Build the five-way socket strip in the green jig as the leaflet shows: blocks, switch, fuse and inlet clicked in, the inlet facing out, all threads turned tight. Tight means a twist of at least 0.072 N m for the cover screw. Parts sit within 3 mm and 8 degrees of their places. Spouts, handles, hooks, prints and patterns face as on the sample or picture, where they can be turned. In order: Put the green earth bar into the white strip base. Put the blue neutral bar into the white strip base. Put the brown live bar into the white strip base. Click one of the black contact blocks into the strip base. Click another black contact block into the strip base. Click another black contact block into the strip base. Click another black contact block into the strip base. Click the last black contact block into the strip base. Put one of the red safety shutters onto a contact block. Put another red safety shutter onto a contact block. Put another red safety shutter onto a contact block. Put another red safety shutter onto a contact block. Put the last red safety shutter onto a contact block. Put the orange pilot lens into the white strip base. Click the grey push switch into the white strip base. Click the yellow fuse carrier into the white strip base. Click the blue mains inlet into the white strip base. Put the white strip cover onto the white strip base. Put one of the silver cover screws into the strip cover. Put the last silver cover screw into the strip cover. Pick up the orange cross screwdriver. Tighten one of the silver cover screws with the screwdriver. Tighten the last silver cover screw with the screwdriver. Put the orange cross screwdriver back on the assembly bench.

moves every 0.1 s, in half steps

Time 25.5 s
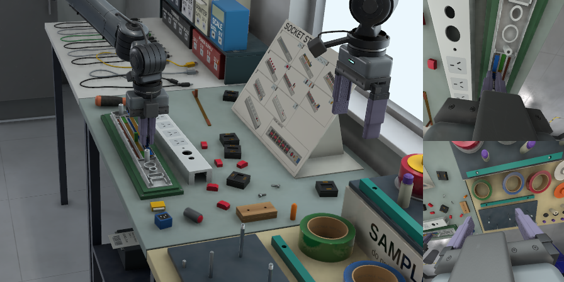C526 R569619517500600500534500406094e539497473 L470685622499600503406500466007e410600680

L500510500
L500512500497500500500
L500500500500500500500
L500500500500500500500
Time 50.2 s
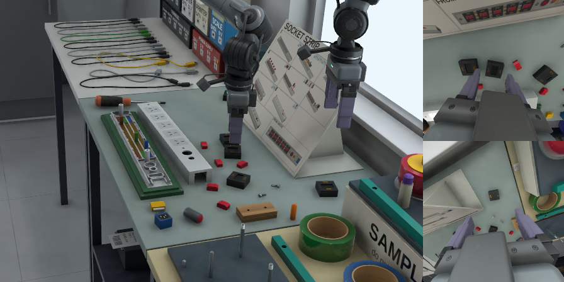C526 R576647588500600500510500401094e566547523 L524682629500600500501500400057e482591687

hold
hold
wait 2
L499516499
L499534499
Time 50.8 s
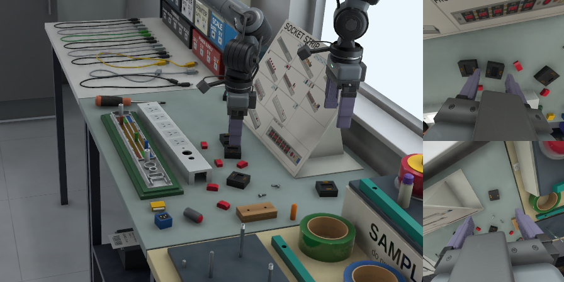C526 R576647588500600500510500401094e566547522 L524684629500600500501500400057e482591687

L499542496
L500540497e502504487
L500530497
L501518499
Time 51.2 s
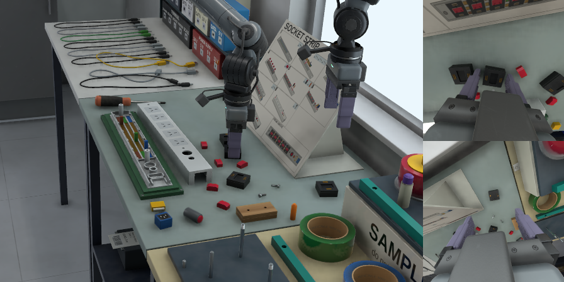C526 R576647588500600500510500401094e566547523 L524692629500600500501500400057e482592684

L499508499
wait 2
L500500500500500500460
L500500500500500500460
L500500500500500500460
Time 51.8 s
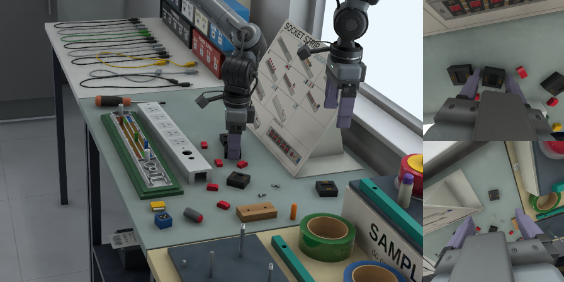C526 R576647588500600500510500401094e566547523 L524692629500600500501500400057e482593684

hold
L500500500500500500460
L500500500500500500490
L500500500500500500490
L500500500500500500490
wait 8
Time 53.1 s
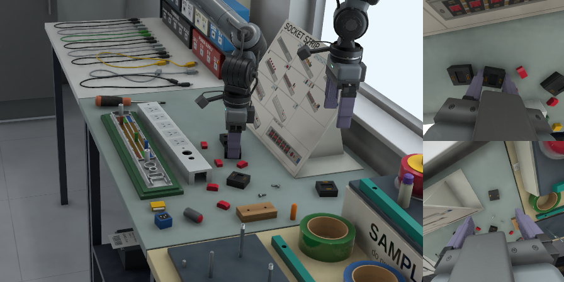C526 R576647588500600500510500401094e566547523 L524692629500600500501500400043e482593684

R500530500500500500470 L499466501
R500564497 L489436499500504500500
R500590497501498499500 L453438502501524501500
R502602496e487550522 L415456498500546503500
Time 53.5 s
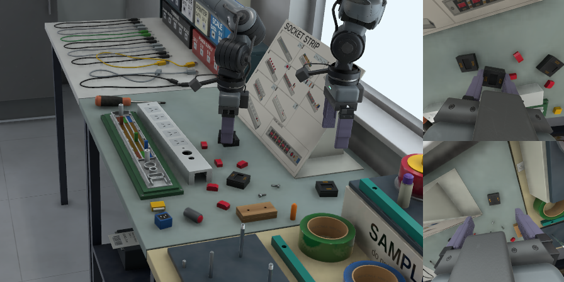C526 R577662587500600500511500401086e565554525 L517681628500600500488500401043e480591688

R499602496 L398472497499560501500
R500590497 L397486498500566500500e472488535
R503568497 L397492495500570500500e476488530
R502546496 L398494497500570500500e474492525
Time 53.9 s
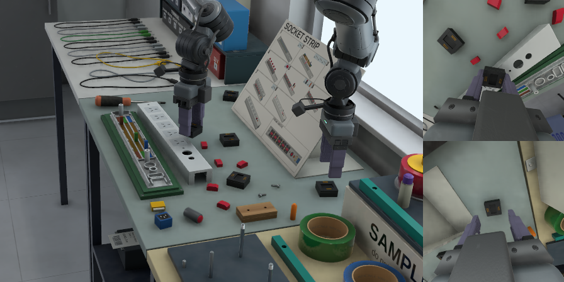C526 R577680587500600500511500401064e561564530 L494678627501600500441500420043e474589696

R500522500 L398494497499570501500
L398494497500568503500
R501500501500500500500 L401498497500562500500
L409502498499552499500e476494516
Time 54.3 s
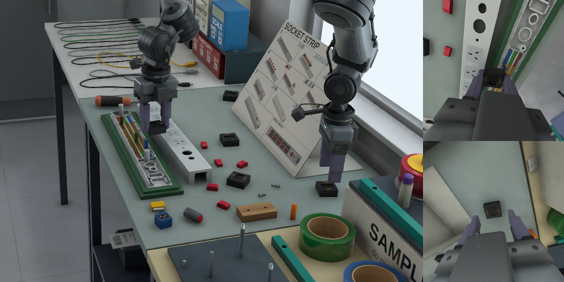C526 R577682586500600500511500401064e560565531 L472677626500600500410500457043e467588701

L433512500500530500500e485496510
L465518499500510500500
L487514498
hold
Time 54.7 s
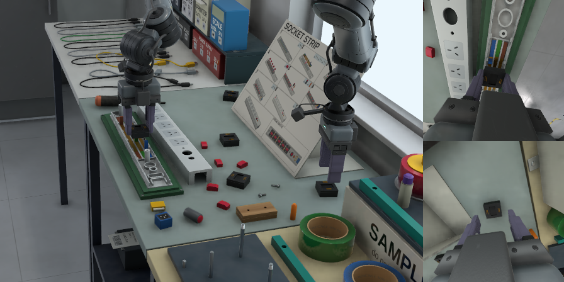C526 R577682587500600500511500401064e560565531 L465680626500600500406500466043e465587702

hold
hold
L500500500
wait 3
L500502497
L500502497497500500500
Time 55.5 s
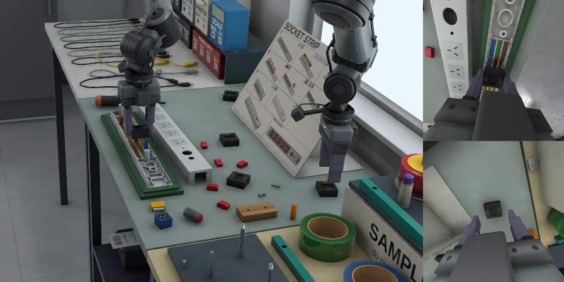C526 R577682587500600500511500401064e560565531 L465680626500600499406500465043e465588702

L499502499
L499506501
L500510500
L501510499
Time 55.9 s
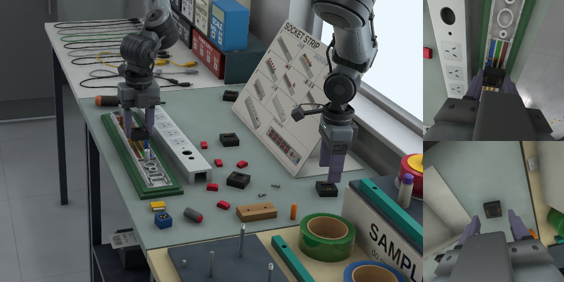C526 R577682587500600500511500401064e560565531 L464682626500600499406500466043e464587703

L500510500
L500510500
L499512499
L500512500
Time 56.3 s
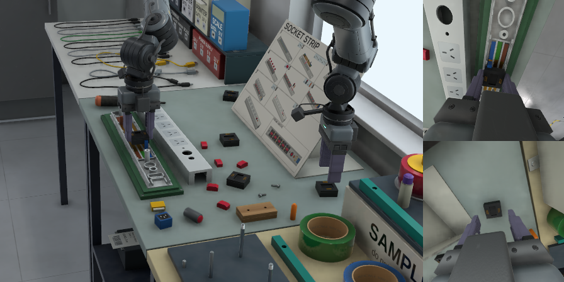C526 R577682587500600500511500401064e560565531 L465685626500600499406500466043e465587702

L500510500
L500510500
L500512500
L500512500
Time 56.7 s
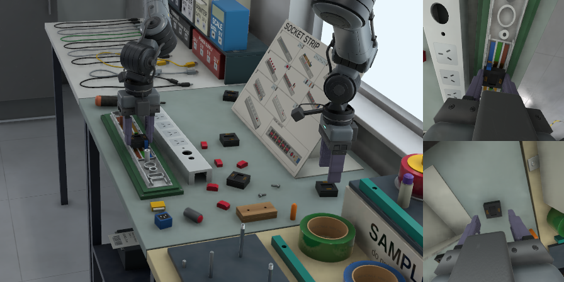C526 R577682587500600500511500401064e560565531 L464687626500600499406500466043e465588702

L501512501
L500514500
L500514500500500500500
hold
hold
L500516500
L500520500
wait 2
L500524500
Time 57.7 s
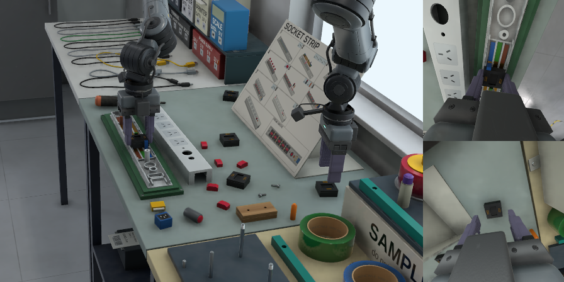C526 R577682587500600500511500401064e560565531 L464687626501600499406500466043e465588701

L500528500
hold
L501526501
hold
hold
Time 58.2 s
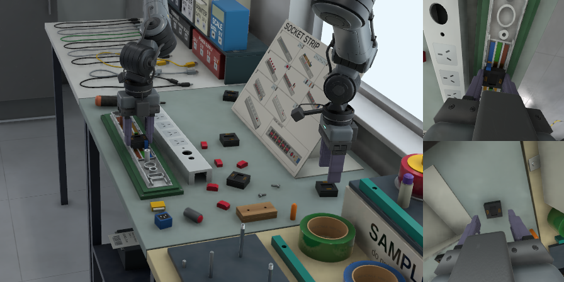C526 R577682587500600500511500401064e560565531 L464687626501600499406500466043e465588701

L501514501
L501504501500500500512
L501500501
hold
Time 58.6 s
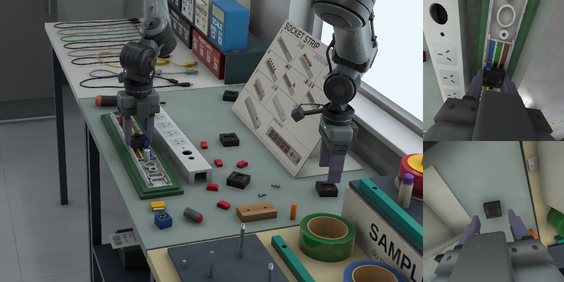C526 R577682587500600500511500401064e560566531 L464687626501600499406500466043e464589701

hold
hold
hold
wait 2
R500518500
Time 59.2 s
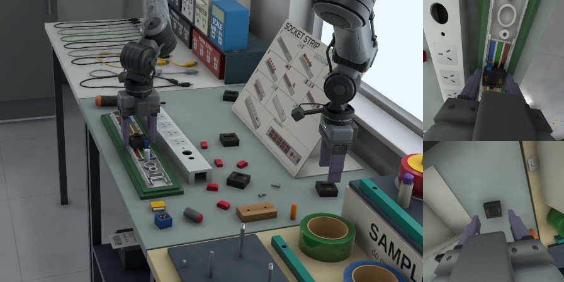C526 R577682587500600500511500401064e560565531 L465687626501600499406500466055e465588701

R499534501
R497542503
R499542501
R500532500
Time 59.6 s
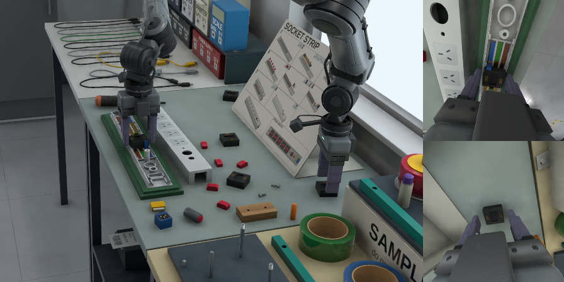C526 R577690587500600500511500401064e557571535 L465687626501600499406500466055e465588701

R501520499
hold
R500502500
R500500500500500500460
R500500500500500500460
R500500500500500500460
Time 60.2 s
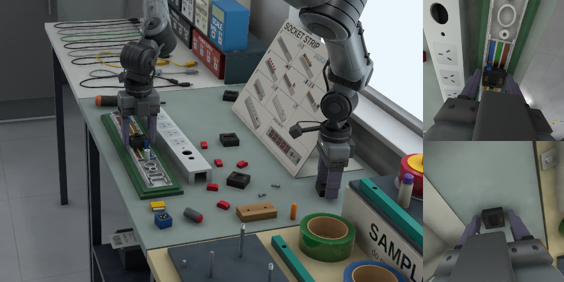C526 R577692587500600500511500401064e556572536 L465687626501600499406500466055e465588701

hold
hold
R500500500500500500460
R500500500500500500490
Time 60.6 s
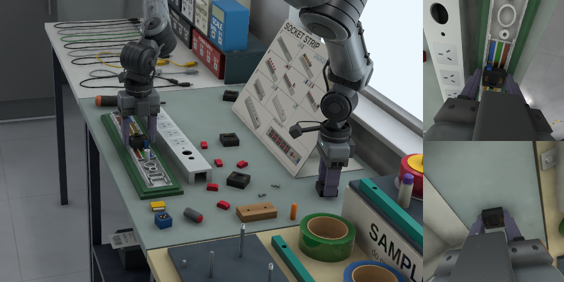C526 R577692587500600500511500401043e556572536 L465687626501600499406500466055e465588701

R500500500500500500490
R500500500500500500490
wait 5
R496466501e515476487 L507464502500498500500e502492506
R484434503500498500500 L519430507500492500509e502488511
R451436514500484500500 L557444519501468501500e502490509
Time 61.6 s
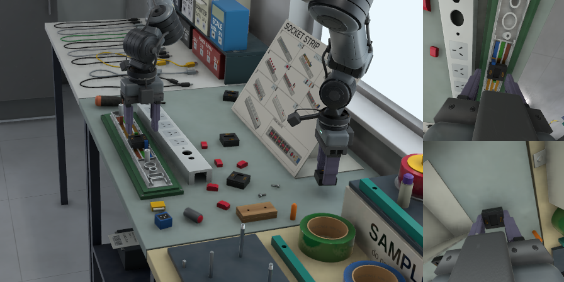C526 R574683588501600501513500401043e559567533 L468678627501600499408500461055e465587703

R405456526499468501500 L586472531503440503500e507494502
R381476531499452501500 L593492535503426503500e511494501
R379488533500440500500 L593502532503422500500e513496499
R379494530500434500500 L593504530501420499500e513498497
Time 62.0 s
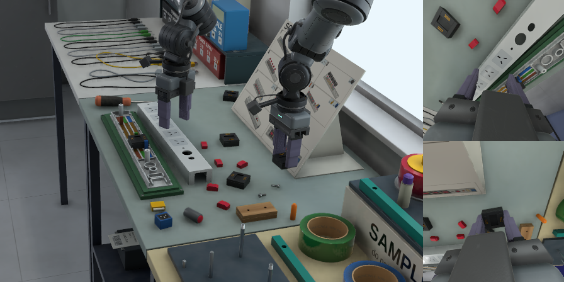C526 R548678594500600500550500414043e560565534 L489676634500600500444500417064e467585703

R379494533500432500500 L592506528500420500500e514500495
R379494533499432501500 L593506530500420500500e516500491
R379494533499432501500 L595506531501422499500e519502488
R381494531500432500500 L592508531501426499500e522504486
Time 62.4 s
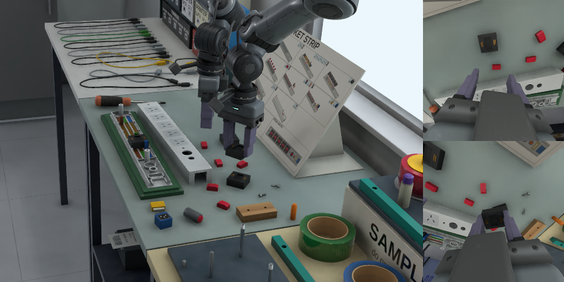C526 R521677601500600500587500451043e558566548 L509677641500600500501500400064e470585701

R379494530500432500500 L586510528500434500500e524504482
R379492533499434501500 L567518521500458500500e519504483
R379492533499434501500 L542526514500484500500
R379494530500432500500e441532572 L517518507
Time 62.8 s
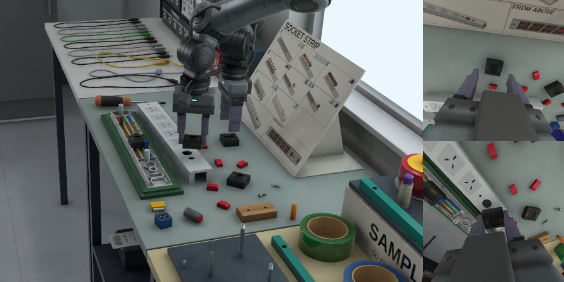C526 R494675607500600500600500501043e548569567 L522682646499600500527500404064e475587697

R379494530500436500500e429554550 L504506502501500499500
R385500530500452500500e423564537
R396508528500468500500e423556531
R434522519500484500500e443546511
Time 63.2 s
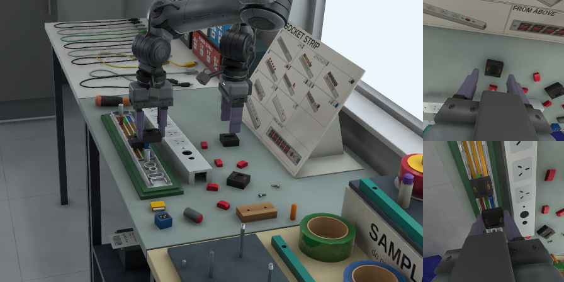C526 R470676613500600500594500534043e531581576 L522682646499600500527501404064e475587697

R473532508e465538488
R494522500e487524485
hold
R501500501
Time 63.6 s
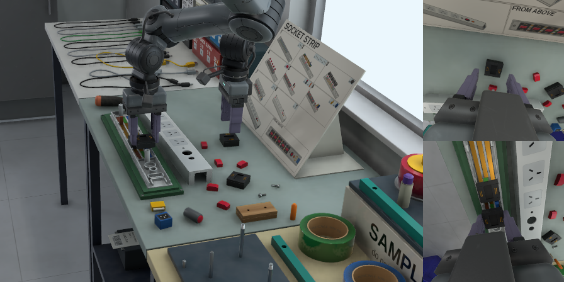C526 R469680613500600500594500534043e527587574 L522682645500600500527500404064e475587697

hold
hold
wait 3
R497502500
R494502500501500501500
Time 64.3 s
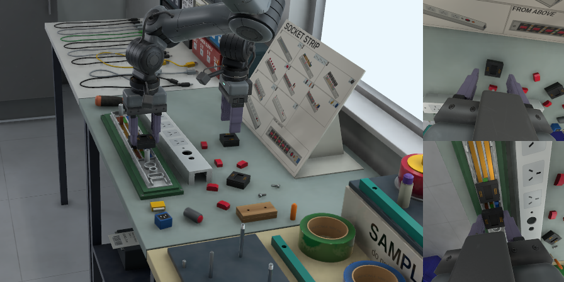C526 R469680614500600500594500534043e527587574 L522682646500600500527500404064e475587697

R496502501
R500504500
R500506500
R500510500e494512490
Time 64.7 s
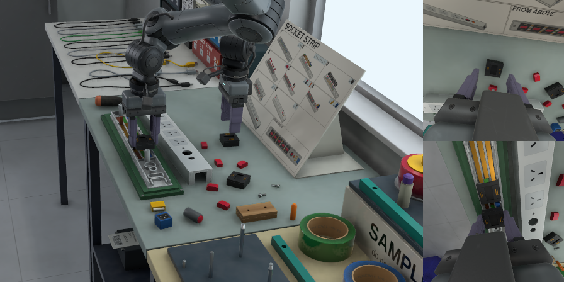C526 R468681614499600500594500534043e527587574 L522682646500600500527500404064e475587697

R500510500e491518484
R501510499e492516485
R501510499
R500510500
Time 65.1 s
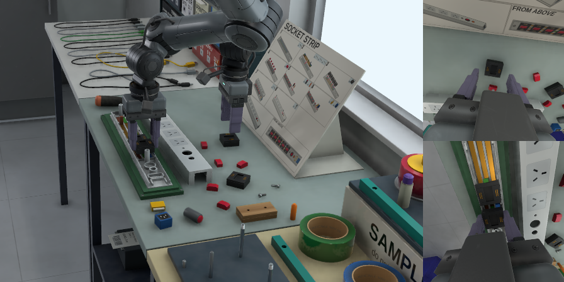C526 R468684613499600500594500534043e525590571 L522682646500600500527500404064e475587697

R500510500e495508494
R500510500e491512490
R500510500e491514487
R500512500e492512488
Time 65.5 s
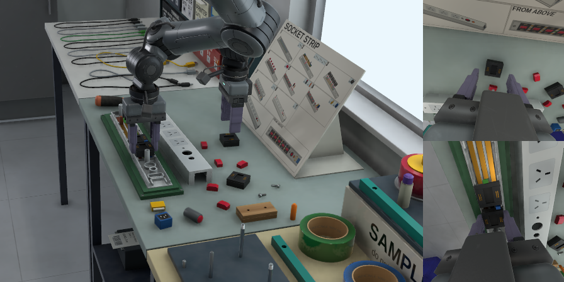C526 R468686614499600500594500534043e524592569 L522682646500600500527500404064e475587697

R500512500e493508493
R500512500
R500516500
R500520500
R499526499
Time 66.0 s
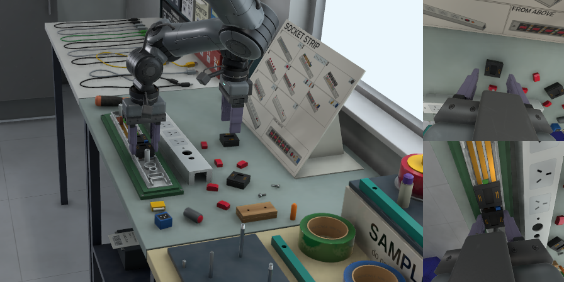C526 R468686614500600500594500534043e523593568 L522682645500600500527500404064e475587697

R500530497
hold
hold
R501516499
R501504499500500500512
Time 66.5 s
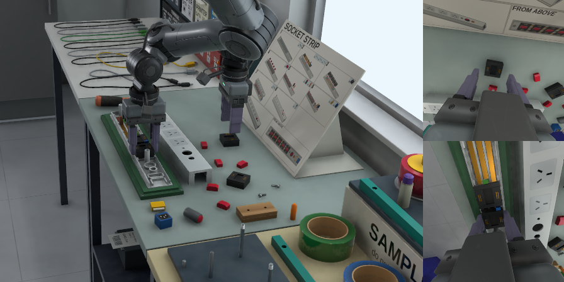C526 R468687614500600500594500534043e523594568 L522682646500600500527500404064e475587697

R501502499
hold
hold
hold
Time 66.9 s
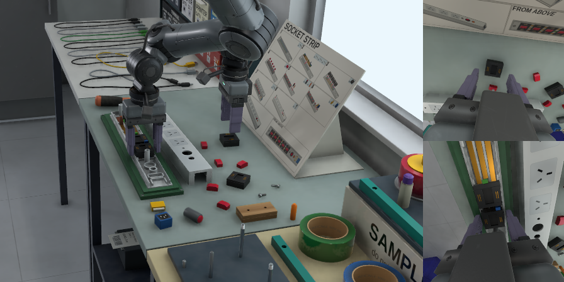C526 R468687614500600500594500534055e523594568 L522682646500600500527500404064e475587697

hold
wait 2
L500516500
L500534500499502499500
L499542499
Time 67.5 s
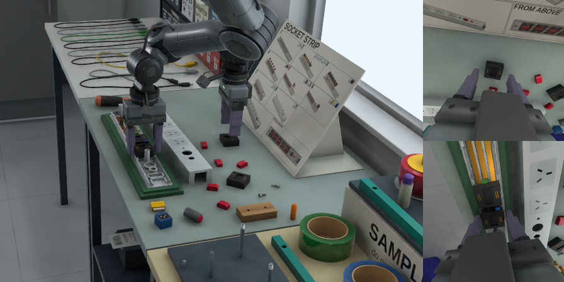C526 R468687614500600500594500534055e523594568 L522685646500600500527500404064e475588696

L501540499
R500500500 L501530499
L500518500
L499510501
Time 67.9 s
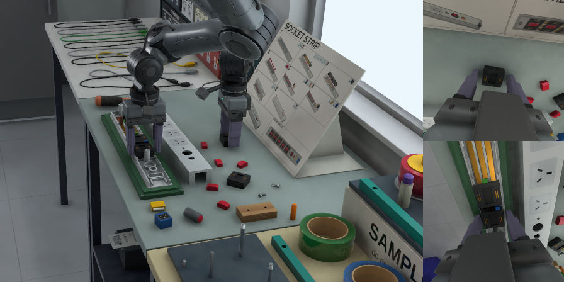C526 R468687613500600500594500534055e523594568 L522692645500600500526500404064e474590694

hold
hold
L501498499500500500460
L500498500500500500460
